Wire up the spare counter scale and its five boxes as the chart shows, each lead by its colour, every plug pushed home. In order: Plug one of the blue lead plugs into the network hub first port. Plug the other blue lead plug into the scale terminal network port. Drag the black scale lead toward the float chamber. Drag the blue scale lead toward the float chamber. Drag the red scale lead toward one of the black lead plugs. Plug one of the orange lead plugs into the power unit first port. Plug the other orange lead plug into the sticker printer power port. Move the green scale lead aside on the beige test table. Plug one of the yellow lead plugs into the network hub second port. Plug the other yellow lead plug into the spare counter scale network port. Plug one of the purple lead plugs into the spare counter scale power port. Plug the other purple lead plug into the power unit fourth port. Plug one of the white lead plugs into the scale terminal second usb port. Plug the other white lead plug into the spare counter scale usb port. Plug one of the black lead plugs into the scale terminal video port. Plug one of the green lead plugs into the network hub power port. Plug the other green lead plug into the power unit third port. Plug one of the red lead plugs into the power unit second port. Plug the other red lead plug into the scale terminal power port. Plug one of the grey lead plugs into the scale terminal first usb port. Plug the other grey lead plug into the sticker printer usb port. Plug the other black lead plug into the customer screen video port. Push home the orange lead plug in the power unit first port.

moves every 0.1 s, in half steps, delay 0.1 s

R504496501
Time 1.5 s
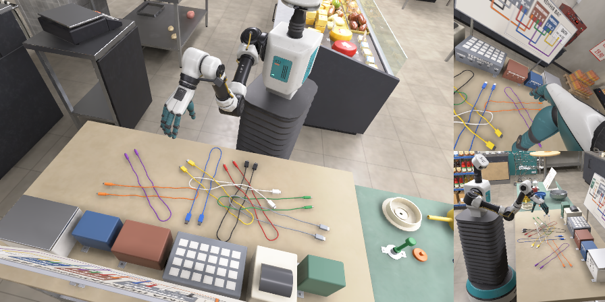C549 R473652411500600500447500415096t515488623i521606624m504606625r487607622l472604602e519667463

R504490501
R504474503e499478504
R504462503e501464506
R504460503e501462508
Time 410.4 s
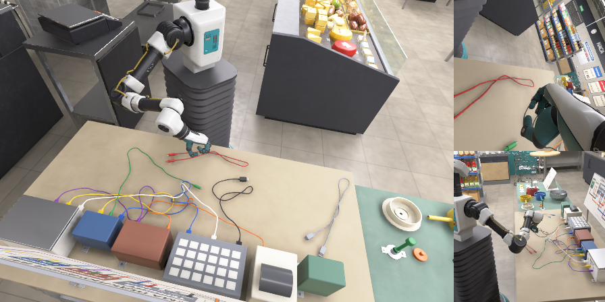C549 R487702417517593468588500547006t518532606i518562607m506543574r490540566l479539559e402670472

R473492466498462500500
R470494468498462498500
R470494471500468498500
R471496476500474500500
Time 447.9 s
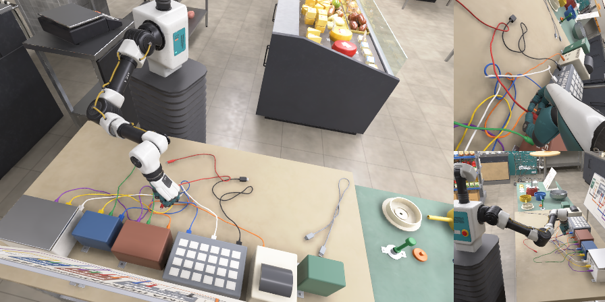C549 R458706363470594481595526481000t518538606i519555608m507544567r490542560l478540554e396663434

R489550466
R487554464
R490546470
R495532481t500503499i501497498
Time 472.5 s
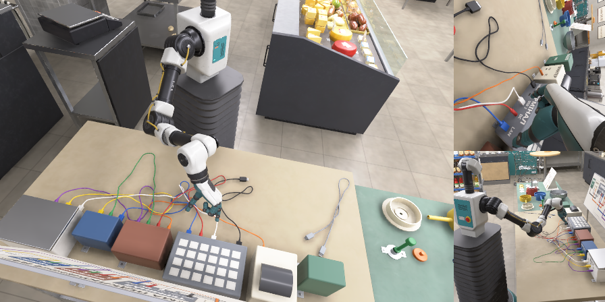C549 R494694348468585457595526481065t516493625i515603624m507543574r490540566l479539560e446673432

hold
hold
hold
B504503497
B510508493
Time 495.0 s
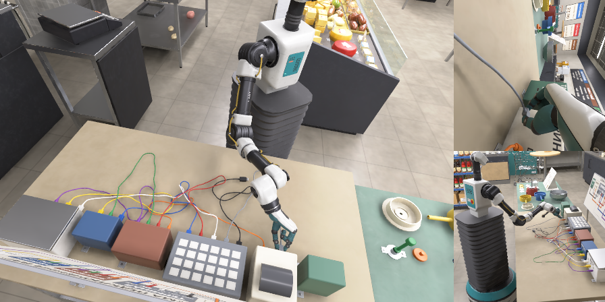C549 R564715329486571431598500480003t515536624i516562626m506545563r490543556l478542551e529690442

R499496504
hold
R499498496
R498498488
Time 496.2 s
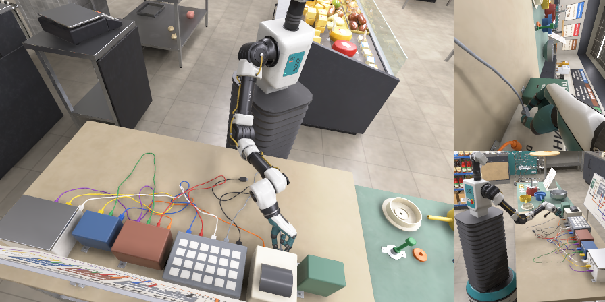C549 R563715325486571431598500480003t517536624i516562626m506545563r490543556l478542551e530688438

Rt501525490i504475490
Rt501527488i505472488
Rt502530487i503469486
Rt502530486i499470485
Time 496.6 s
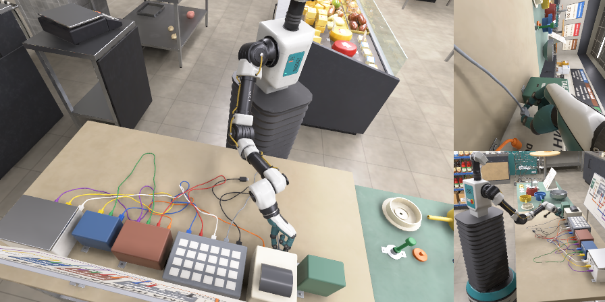C549 R562715325486571431598500480002t516536624i519562626m506545563r490543556l478542551e530688438

Rt504532485i503467484
R495496491t505537481i507463480
R490498486t505538480i508462479
R486496484498502500500
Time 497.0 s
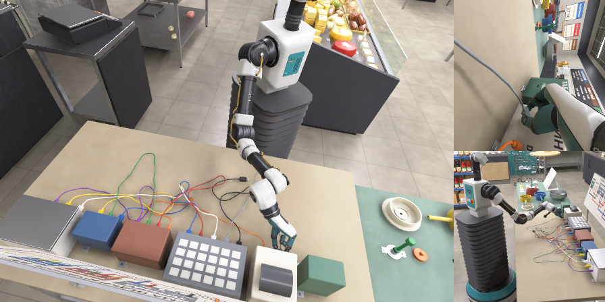C549 R562716324486571431598500480001t517537624i515562626m506545563r490543556l478542551e530687438

R484496482
R485496480
R485496478
Rt501534481
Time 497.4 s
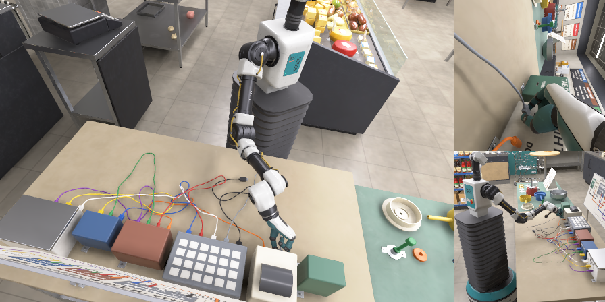C549 R561716323487571431598499480000t519540624i515565626m506545563r490543556l478542551e530686436

hold
hold
R498496502
R503496510
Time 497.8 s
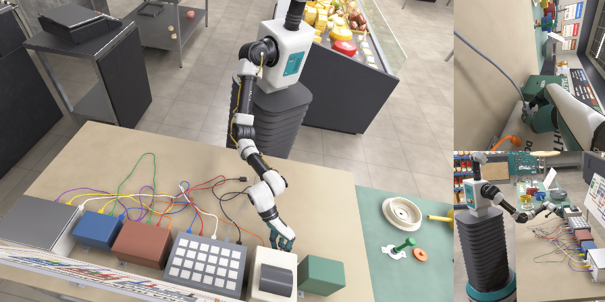C549 R561715322487571431598499480000t519541623i515565626m506545563r490543556l478542551e530686436

R503496510
R503496510
Rt503533481
hold
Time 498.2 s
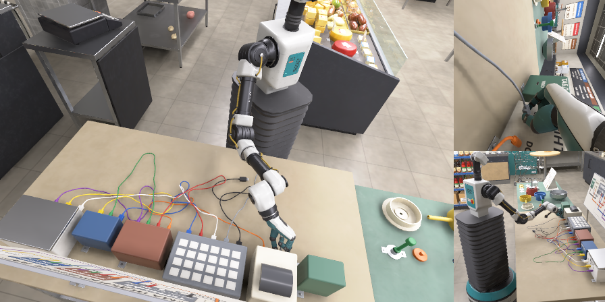C549 R561715323486570430598500480000t517540623i515565626m506545563r490543556l478542551e530687437

Rt502526487i506467486
R499496506t501509497i502488497
R499496504t500499500i500501500
R499492508500494500500t500497500i500503500
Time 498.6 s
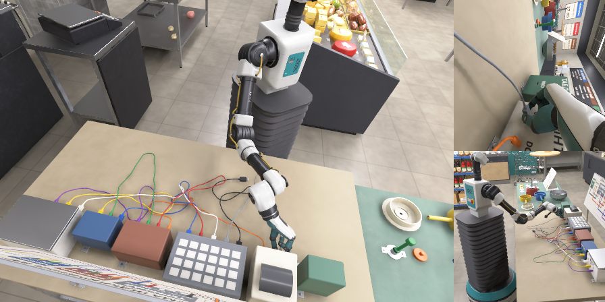C549 R561715323486570430598500480001t517539624i515566626m506545563r490543556l478542551e530687437

R498488514500488500500t500496500i500505500
R497484522500480500500t499485500i500508499m500499505r500498504l501499504
R494482527500472500500t498486501i500506499m500499506l500499503
R491480537500466500500i500500499m500500506r500498507l501498506
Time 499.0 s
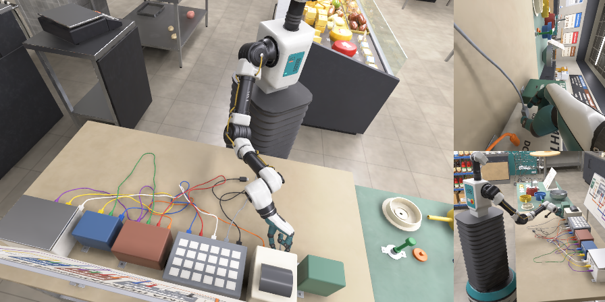C549 R561714326493570429599500490014t517530624i515573626m506544565r490542558l478541553e526687438

R486478544500462500500t499497500i500496500m500500506r500499504l500499503
R481480552500460500500m500500505r500500504
R476482555500460500500m500500502r500500502l500500502
R473486559500460498500m500500502r500500502
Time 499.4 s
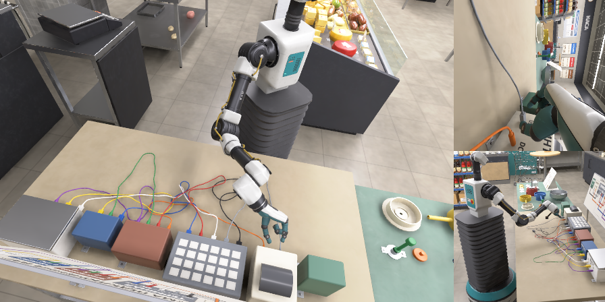C549 R558710336514570430598500520018t516524624i515571626m507544573r490541564l478540557e509683440

R471488561500460498500r500500502
R469488564500460500500l501500502
R466490566502460500500
R464492570502460500500r500499501
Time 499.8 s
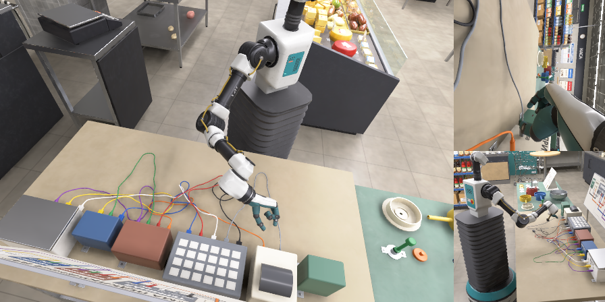C549 R552708349533570437589500546018t516524624i515571626m507543574r490541566l479539559e494675442

R462494571502460500500
R461496573500460500500
R461498573500460500500
R461500575502460500500
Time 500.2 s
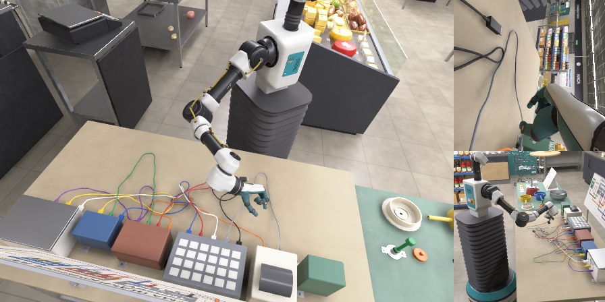C549 R546708362547570446575501566018t516524624i515571626m507543574r490540567l479539560e484668445

R463500576502458500500
R463500574500460500500
R465502574500460500500
R467504574502460500500
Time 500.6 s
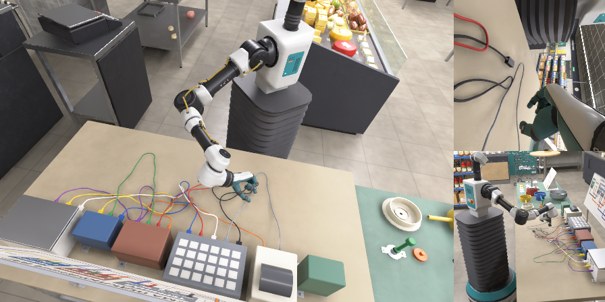C549 R538709380561570464550501586018t516524624i515571626m507543574r490540567l479539560e474656448

R469504574502460500500
R474504573502460500500
R476504571500460502500
R481506564500462502500
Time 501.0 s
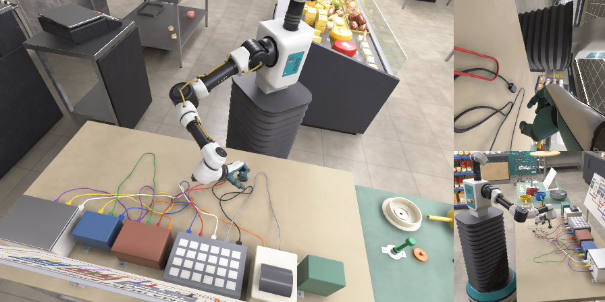C549 R533710395569570482524500597018t516524624i515571626m507543574r490540567l479539560e470649449

R485506561500464500500
R491504549502470500500
R495500536502478502500
R499500520500488502500
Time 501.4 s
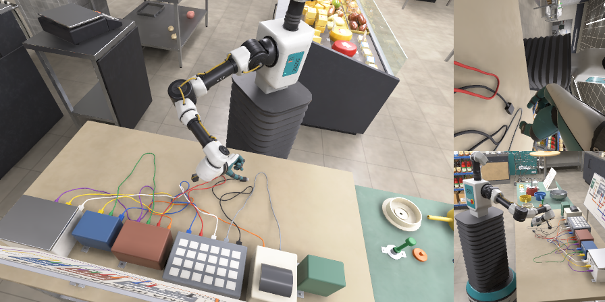C549 R530712405571570497504500600018t516524624i515571626m507543574r490540567l479539560e470648450

hold
hold
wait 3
R502496500
hold
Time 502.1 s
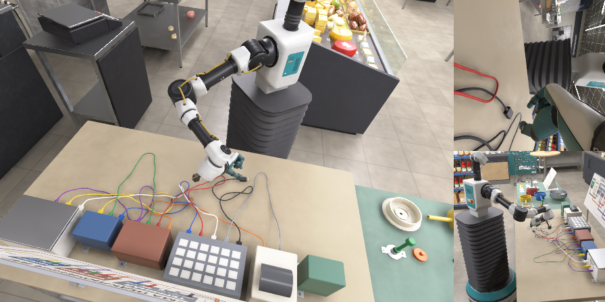C549 R530712407571571499501501600018t516524624i515571626m507543574r490540567l479539560e469648450

hold
hold
R506516501500498500500
R512536500500494500500
R514550500
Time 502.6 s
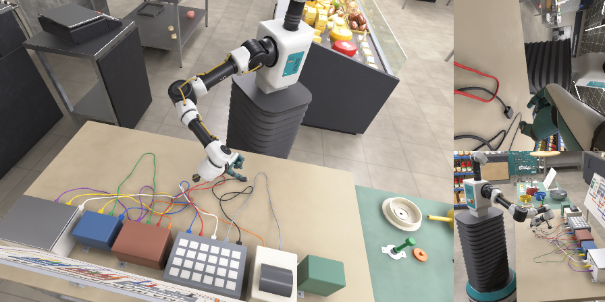C549 R531714407571571500500500600018t516524624i515571626m507543574r490540567l479539560e472656451

R512552500500496500500
R508542503
R506528503
R504514503
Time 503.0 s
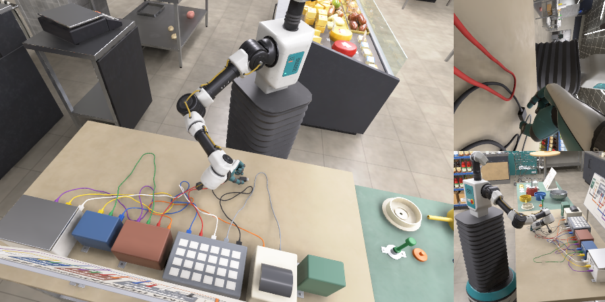C549 R533724407571570502497500600018t515524624i515571626m507543574r490540567l479539560e478668453

hold
Rt501499501
Ri501500500
Rt501504501i501494500
Rt501505500
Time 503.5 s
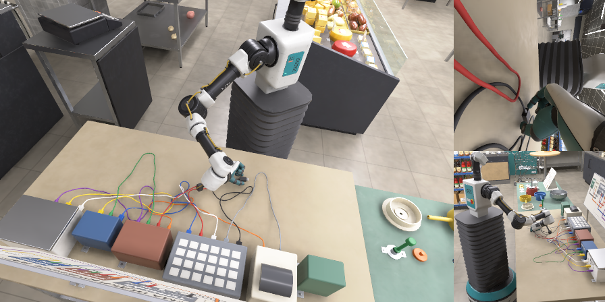C549 R533725407571570502497500600018t514524624i514570626m507543574r490540567l479539560e479668453

Rt501507500
R502500500t501507499i501492499
Ri501492499
Rt501505500i501492500
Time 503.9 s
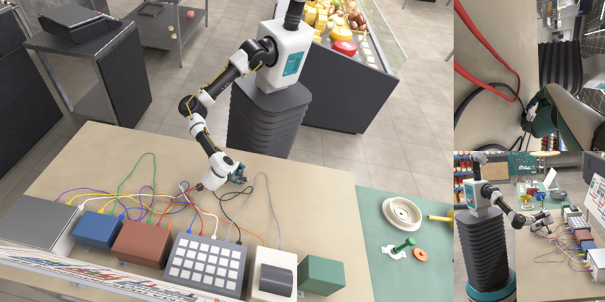C549 R533725407571570502497500600010t514531624i515567626m507543574r490540567l479539560e479668453

Ri501493499
Rt501499500
Rt501505498i502490497r500500499l500500499
Rt502512496i503484495m500500497r500500497l500500497
